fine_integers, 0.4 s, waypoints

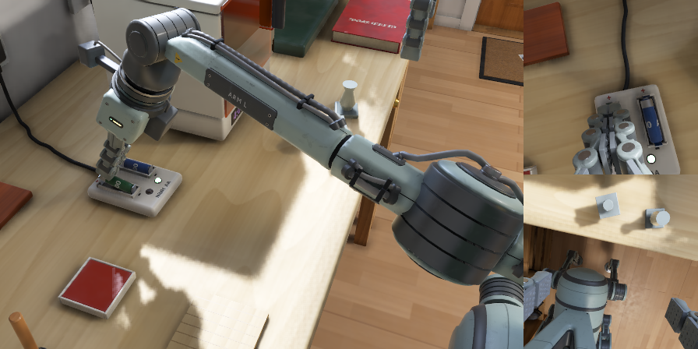R 474 -80 1080, 0 0 -100, 0 -100 0, 116. L 825 166 937, 46 -2 -89, -3 -100 0, 0. Camera 440 620 1433, 25 -70 -67, -94 -35 1
47425,-8048,107968,-31402,9,-29,11600,82457,16609,93723,30451,-446,7343,0

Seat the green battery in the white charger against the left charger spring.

47479,-8037,107929,-31404,9,-18,11600,82470,16614,92238,30478,-432,7352,2
